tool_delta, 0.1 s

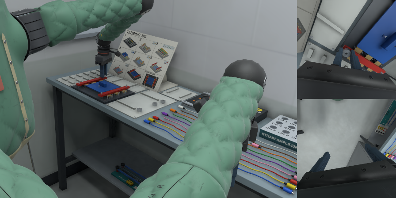R 209 428 637, 0 100 0, 19 0 98, 110. L -226 629 1800, 0 100 0, -38 0 -93, 23. Base. Camera 1500, 2 39 92, 100 -5 0

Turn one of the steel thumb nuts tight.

R500500500 L500500500500500550489 B500500500
